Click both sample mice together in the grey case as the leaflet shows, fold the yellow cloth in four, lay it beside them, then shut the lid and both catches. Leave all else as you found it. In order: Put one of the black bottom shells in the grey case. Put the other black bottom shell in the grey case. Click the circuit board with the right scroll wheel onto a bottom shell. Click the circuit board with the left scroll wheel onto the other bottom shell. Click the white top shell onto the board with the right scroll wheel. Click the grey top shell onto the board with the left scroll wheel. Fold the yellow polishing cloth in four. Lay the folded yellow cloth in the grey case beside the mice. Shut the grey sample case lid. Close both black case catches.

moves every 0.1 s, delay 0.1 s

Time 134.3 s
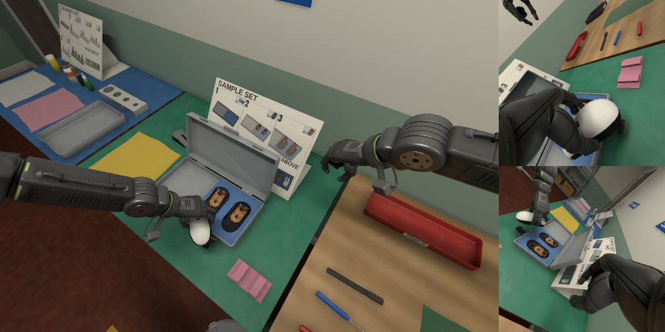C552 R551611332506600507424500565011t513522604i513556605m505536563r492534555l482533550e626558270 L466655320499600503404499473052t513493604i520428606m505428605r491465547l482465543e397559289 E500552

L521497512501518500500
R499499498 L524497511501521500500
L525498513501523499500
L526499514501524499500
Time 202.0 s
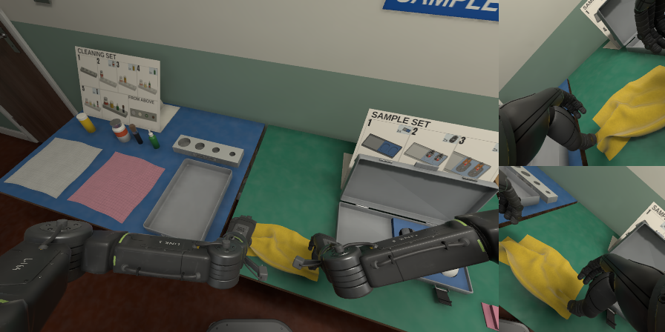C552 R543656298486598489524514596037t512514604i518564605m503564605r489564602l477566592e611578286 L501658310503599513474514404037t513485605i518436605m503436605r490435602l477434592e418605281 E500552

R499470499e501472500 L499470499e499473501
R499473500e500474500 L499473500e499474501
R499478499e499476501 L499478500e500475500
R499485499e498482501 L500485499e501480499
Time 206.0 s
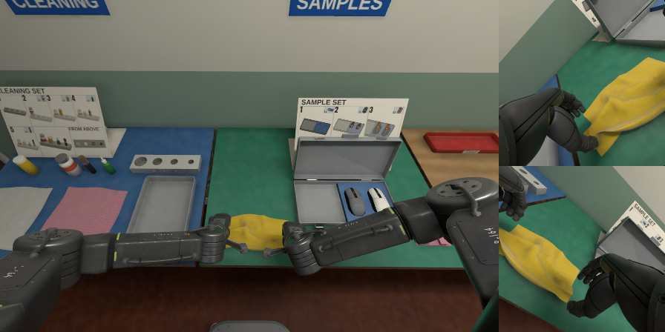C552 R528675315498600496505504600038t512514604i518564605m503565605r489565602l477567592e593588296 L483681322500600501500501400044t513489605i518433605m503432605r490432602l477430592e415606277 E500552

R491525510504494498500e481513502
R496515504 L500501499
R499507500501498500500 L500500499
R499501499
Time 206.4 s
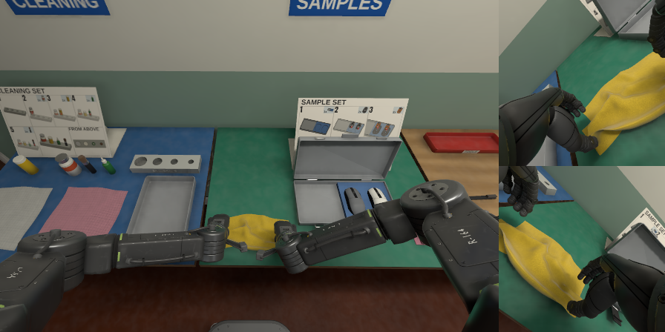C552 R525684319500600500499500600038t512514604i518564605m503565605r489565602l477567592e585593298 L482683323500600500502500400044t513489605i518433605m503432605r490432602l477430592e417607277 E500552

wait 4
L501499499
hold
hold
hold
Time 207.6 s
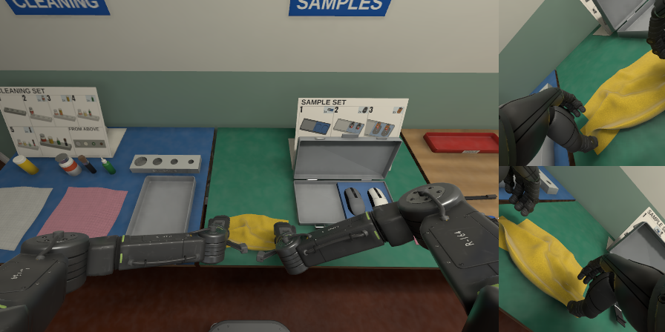C552 R525687319500600500498500600038t512514604i518564605m503565605r489565602l477567592e584594297 L482686323500600500502500400044t513489605i518433605m503432605r490432602l477430592e417608277 E500552

R501528498e487515494 L500525497
R501524498e488512495 L500521498
R500517499 L500515499
R500511499 L500509499
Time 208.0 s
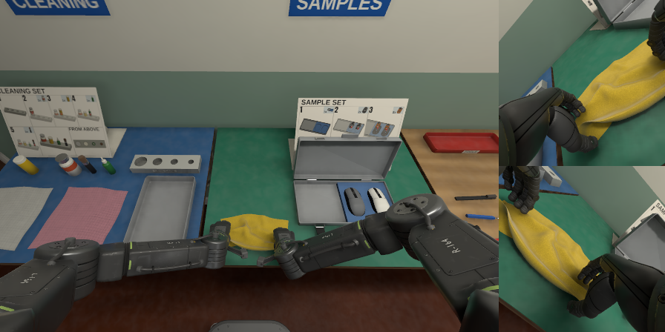C552 R525697318500600500498500600038t512514604i518564605m503565605r489565602l477567592e580599295 L482694322500600500502500400044t513489605i518433605m503432605r490432602l477430592e421611275 E500552

L500505498
hold
Ri500501500 L500500499
R500501499
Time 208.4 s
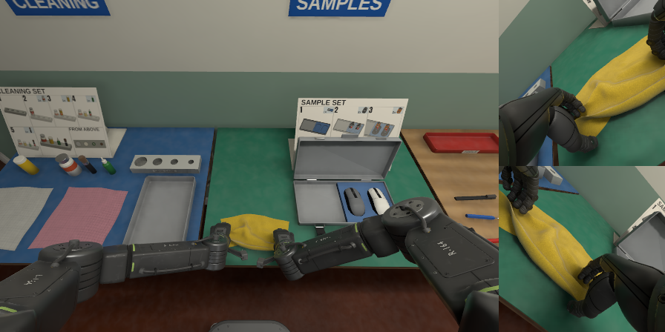C552 R525698319500600500498500600039t512514604i517565605m503565605r490565602l477567592e579601294 L482696322500600500502500400044t513489605i518433605m503432605r490432602l477430592e422612275 E500552

Rr501501500
Rm500499501
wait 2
R500501500t500504500i500497500m500496500r500496500l500498500 L500499500t500495500i500504500m500504500r500504500l500504500
Rt500505500i500496500m500495500r500495500l500497500 L500499501t500494500i500505500m500505500r500505500l500505500
R500501501i500496500 Li500505500m500505500r500505500l500505500
R500501501t500504500i500496500m500495500r500495500l500497500 L500500501t500495500i500505500m500505500r500505500l500505500
Rt500504500i500496500m500495500r500495500l500497500 L500500501t500495500i500505500m500505500r500505500l500505500
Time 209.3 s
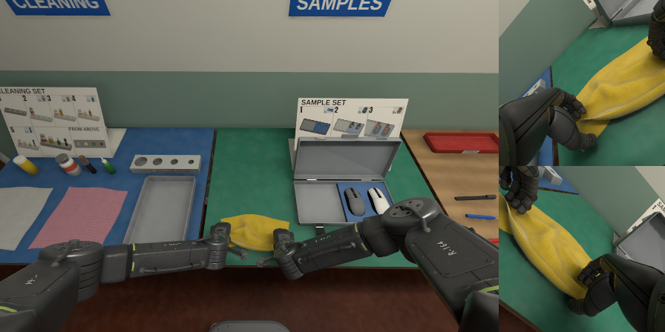C552 R525698319500600501498499600032t512517604i517562605m503563605r490562602l477564592e579601294 L482696322500600500502500400035t513484605i518437605m503437605r490436602l477435592e422612275 E500552

R500501500i500496500m500495500r500495500l500496500 Li500505500m500505500r500505500l500505500
R500501501t500504500i500496500m501495500r500495500l500496500 L500499501t500495500i500505500m500505500r500505500l500505500
R501501501t500504500i500495500m501495500r499495500l500496500 Lt500495500i500505500m500505500r500505500l500505500
R501501501t500504500i500495500m500495500r499495500l500495500 L500499501t500495500i500505500m500505500r500505500l500505500
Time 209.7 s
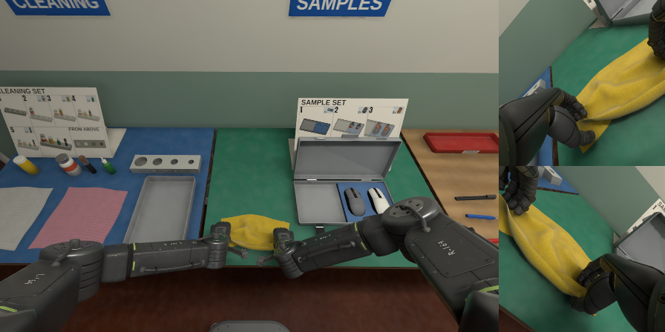C552 R525698320500600500498500600025t512521604i517559605m503558605r490556602l477560592e579601294 L482696323500600500502500400024t513480605i518443605m503442605r490442602l477440592e423612275 E500552

R501501501t500504500i500495500m500495500r500495500l500495500 Lt500495500i500505500m500505500r500505500l500505500
Rt500504500i500495500m500495500r500495500l500494500 L500500501t500495500i500505500m500505500r500505500l500505500
R500501500t500504500i500494500m500495500r500495500l500494500 L500500501t500495500i500505500m500505500r500505500l500505500
R500501500t500505500i500494500m500495500r500495500l500494500 Lt500495500i500505500m500505500r500505500l500505500
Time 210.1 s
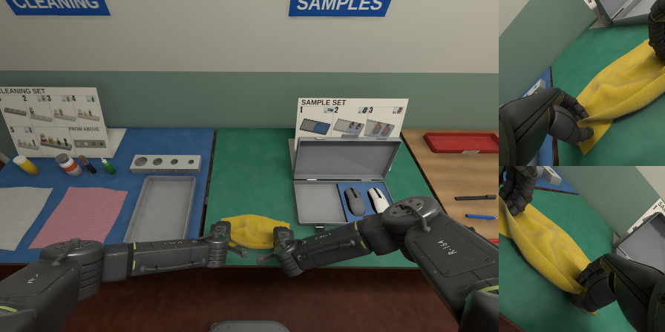C552 R525698321500600500498500600016t512525605i517554606m503553605r489551602l476554592e579601294 L482696323500600500502500400013t513474605i518449605m503448605r490448602l477446592e423612275 E500552

R500501500t500505500i500493500m500495500r500495500l500494500 L500499501t500494500i500505500m500505500r500505500l500505500
Rt500505500i500492499m500494500r500494500l501493499 L500499500t499494500i500506500m500506500r500506500l500505500
Rt500506500i500491499m500494500r500494500l501493499 Lt499494500i500506500m500506500r500506500l500505500
R501502499t500507499i500491498m500494499r500494500l500494500 Lt500494500i500506499m500506500r500506500l500505500
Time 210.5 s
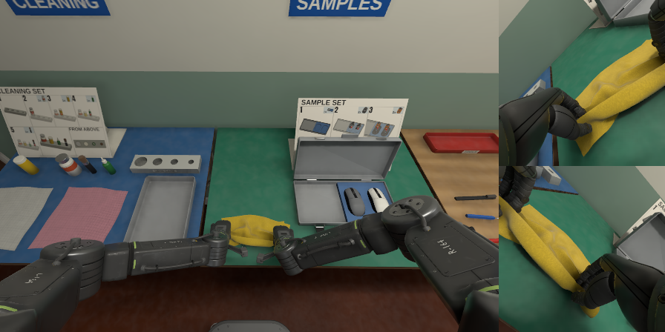C552 R525698321500600500498500600009t512528605i517550606m503548606r489545602l476547592e579600295 L482696324500600500502500400001t513468605i518454606m503454606r490454603l477452592e423612276 E500552

Rt500502499i500492498m500494499l500495500 Lt500491499i500507498m500507499r500506500l500505500
Ri500493498m500494499l500497500 Lt500489497i499506498m500504498l500505500
Rm500495500 Lt501480494i498510496m501507496
R501501499m500496500 Lt501475492i498513495m501509496
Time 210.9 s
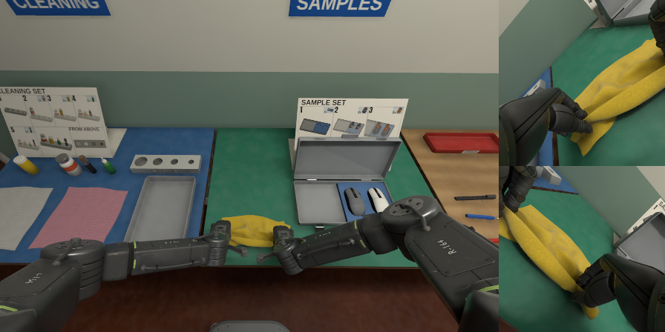C552 R525698322500600500498500600002t512528605i518544606m503542605r489539603l477540592e579600295 L482696324500600500502500400000t513469607i519456606m503457607r490461603l476458592e423612276 E500552

Rt501507498i500499499m500499499r500499500 Lm501509496
Rt501513496i499496498m501498498
Rt502519494i499493497m501497497 Lt501477492m502508496
Rt502519494m501495498
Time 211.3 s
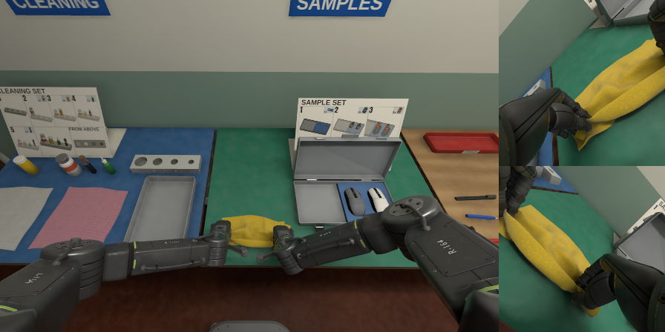C552 R525698321500600500498500600002t512528605i518543605m503541605r489538603l477540592e579600295 L482696324500600500502500400000t513466606i521457606m502459607r490462603l476460592e423612275 E500552

Ri499491497
Rm500495498
hold
hold
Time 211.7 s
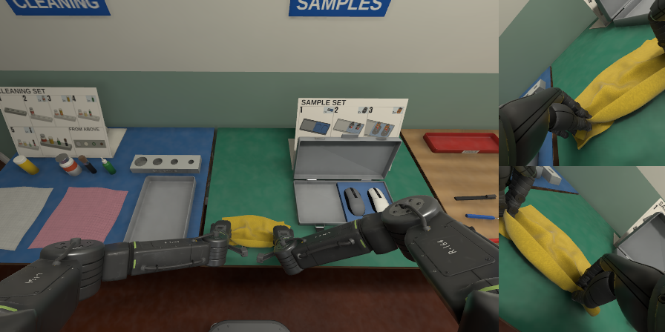C552 R525698322500600500498500600000t512529605i517543606m504541606r489538603l477540592e579600295 L482696324500600500502500400000t514466606i522457606m504458607r490462603l476460592e423612276 E500552

R501501499
R501500499t502518494
hold
hold
R501499499m501495497
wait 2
R501499499
R500498499
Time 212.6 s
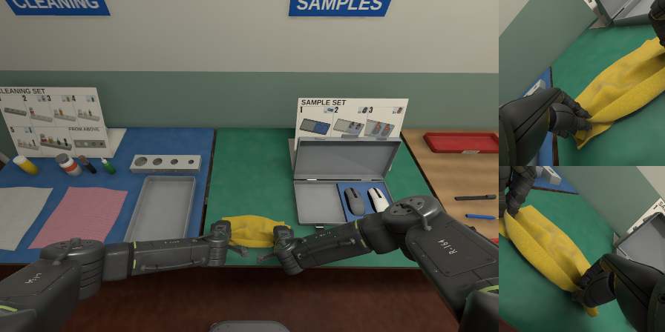C552 R525698321500600500498500600000t512530605i517543606m504541605r489538603l477540592e579600295 L482696324500600500502500400000t514466606i522457606m504458607r490462603l476460592e423612275 E500552

R500497499 L500499499
R500495500 L500497499
R500493500 L500496499e499497504
R500491499 L500494499
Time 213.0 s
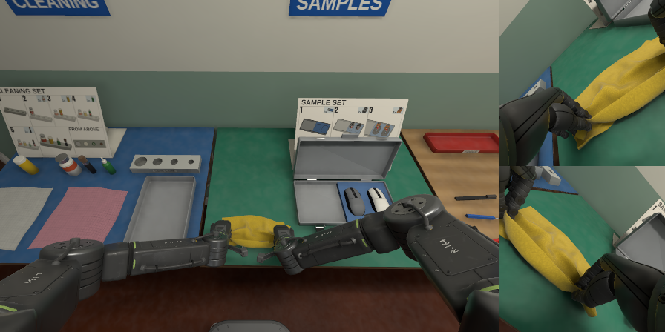C552 R525697321500600500498500600000t512530605i517543606m504541605r489538603l477540592e579600295 L482696324500600500502500400000t514466606i522457606m504458607r490462603l476460592e423612275 E500552

R500489499 L500492499
R500486503e503490507 L500487499
R500485505 L500484498
R500489505 L500488498
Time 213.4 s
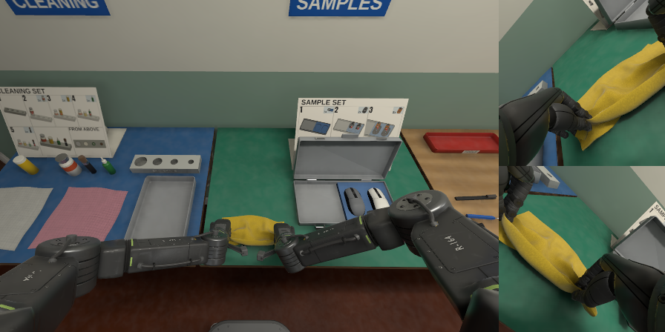C552 R525693322500600500498500600000t512530605i517543606m504541605r489538603l477540592e581598296 L482692324500600500502500400000t514466606i522457606m504458607r490462603l476460592e421611276 E500552

R500494502
L500498499
hold
hold
hold
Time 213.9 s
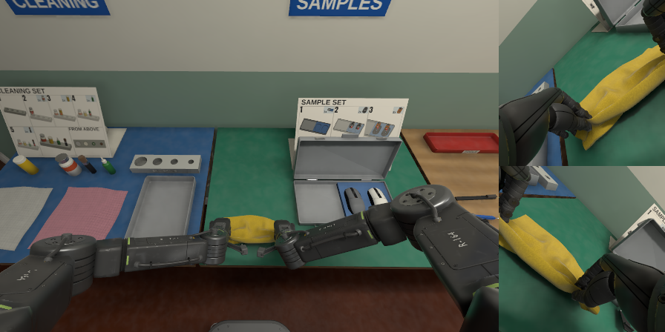C552 R525691323500600500498500600000t512530605i517543606m504541605r489538603l477540592e581596297 L482690323500600500502500400000t514466606i522457606m504458607r490462603l476460592e420610277 E500552

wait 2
R500487505 L500488501
R500473510 L500475504
R500460515e511474512 L500462510e489484512
R500455518e511470513 L500456516
R500454525i500490496e509467514 L500454525
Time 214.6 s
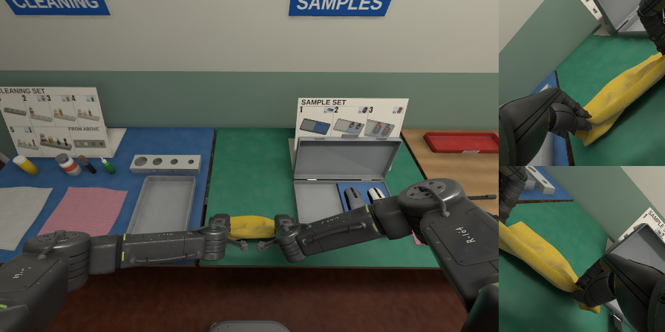C552 R525683326500600500498500600000t512530605i517543606m504541605r489538603l477540592e584591299 L482683325500600500502500400000t514466606i522457606m504458607r490462603l476460592e417607278 E500552

R500456533e506468513 L500456533
R500461543e501470513 L500461542
R500466550e496473513 L500467550
R500473557e490478513 L501473557
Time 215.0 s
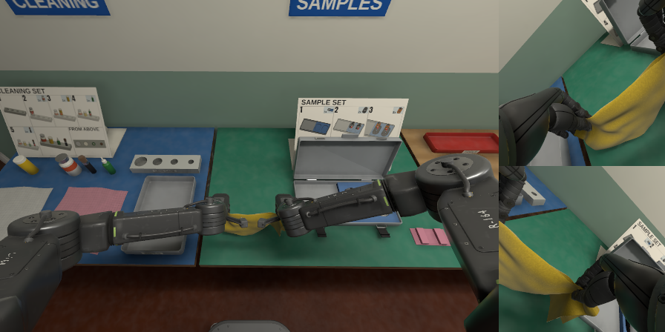C552 R525669337500600500498500600000t513530605i517543606m504541605r489538603l477540592e586580304 L482669336500600500502500400000t514466606i522457606m504458607r490462603l476460592e415600285 E500552

R500480561e484483513 L501480561
R501486562e479490512 L501486561
R501490560e475494511 L500491559
R501494553e472498510 L500494554
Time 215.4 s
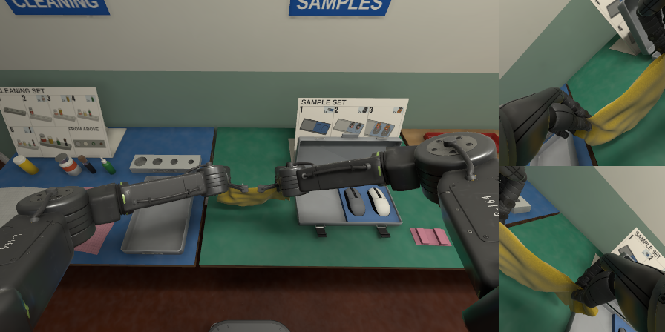C552 R524661357500600499498501600000t513530605i517543606m504541605r489538603l477540592e582573308 L482661356500600499502499400000t514466606i522457606m504458607r490462603l476460592e421594293 E500552

R500497546 L500496547
R500499536 L500499536
R501501527 L500501527
R501502517 L500502517
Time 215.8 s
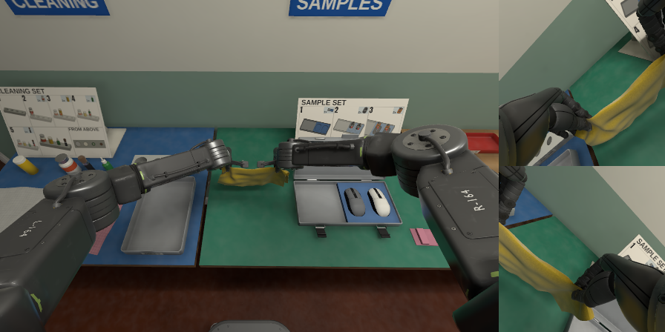C552 R524660374500600499498501600000t513530605i517543606m504541605r489538603l477540592e573573310 L481660373500600499502499400000t514466606i522457606m504458607r490462603l476460592e431591298 E500552

R500503509 L500502510
R500502504 L499502504
hold
hold
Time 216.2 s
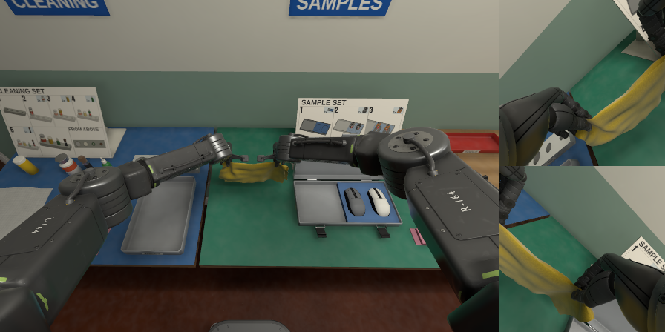C552 R524661380500600500498500600000t513530605i517543606m504541605r489538603l477540592e569575310 L481661379500600500502500400000t514466606i522457606m504458607r490462603l476460592e435591300 E500552

hold
L500499498
hold
R501499497
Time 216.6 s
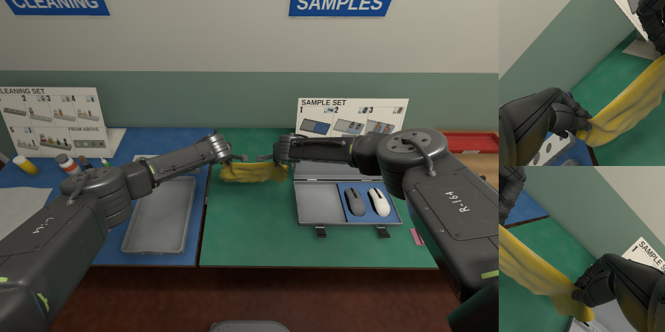C552 R524661380500600500498500600000t513530605i517543606m504541605r489538603l477540592e569575310 L481661379500600500502500400000t514466606i522457606m504458607r490462603l476460592e436591300 E500552

hold
hold
hold
hold
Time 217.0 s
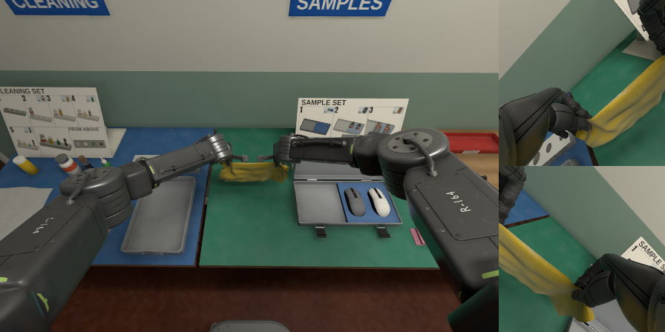C552 R524661380500600500498500600000t513530605i517543606m504541605r489538603l477540592e569575310 L481661379500600500502500400000t514466606i522457606m504458607r490462603l476460592e436591300 E500552

hold
hold
R500509498 L500509498
R500519498 L500518498
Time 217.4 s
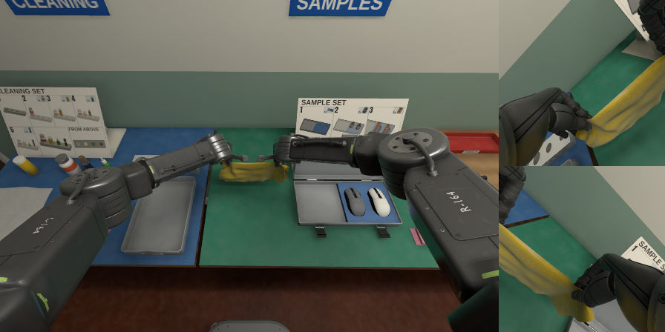C552 R524661380500600500498500600000t513530605i517543606m504541605r489538603l477540592e569575310 L481661379500600500502500400000t514466606i522457606m504458607r490462603l476460592e436591300 E500552

R500526496 L500525496
R500526493 L500526493
R500523486 L500523487
R501519480 L500519480
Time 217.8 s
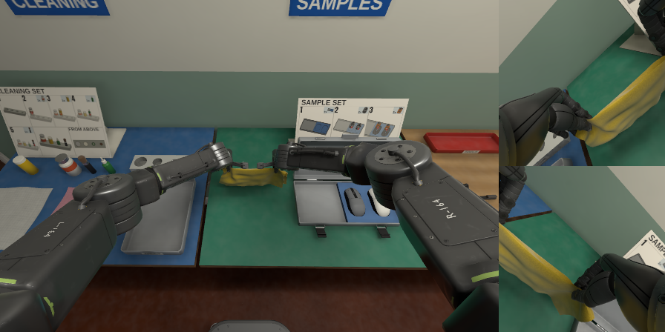C552 R524670379500600500498500600000t513530605i517543606m504541605r489538603l477540592e566581309 L481670378500600500502500400000t514466606i522457606m504458607r490462603l476460592e439594299 E500552

R500514471 L500514472
R500510465 L500510465e479509490
R500508460501500500500 L499508460501500500500e475509488
R500507458502500500500 L499508457502500500500e475510485
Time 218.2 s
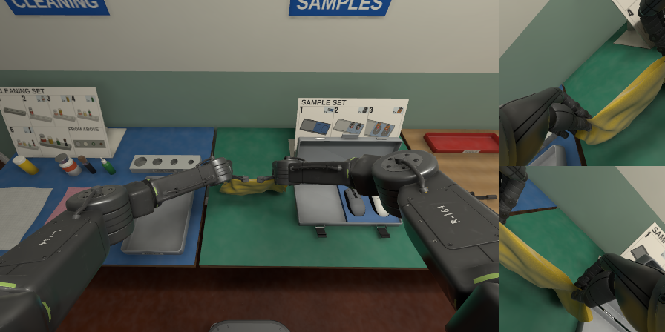C552 R524675369500600500498500600000t513530605i517543606m504541605r489538603l477540592e570584307 L481675369500600501502501400000t514466606i522457606m504458607r490462603l476460592e435598295 E500552

R500509456503500500500 L499509456502500500500e478512482
R500511455503500500500 L500511455503500500500e481513481
R500514456504500500500 L499514456503500500500e484514480
R499517457504500500500 L500517457504500500500e488515479
